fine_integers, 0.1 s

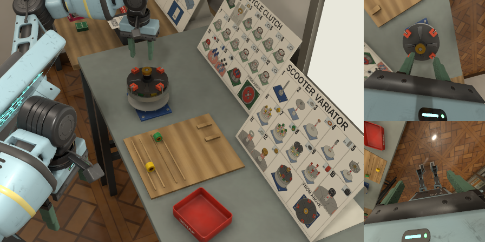R 364 -20 1204, 0 0 -100, 0 -100 0, 110. L 218 641 1045, 1 1 -100, -99 -10 -1, 48. Base. Camera 750 -457 1946, -24 67 -70, 94 34 0
36447,-2002,120361,-31407,-10,-22,11000,21837,64149,104477,-23239,20994,-36,4764,0,0,0

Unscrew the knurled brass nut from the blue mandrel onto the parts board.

36458,-1999,120355,-31408,-11,-21,11000,22669,63986,102472,-23246,20999,-30,4764,-13,-21,1
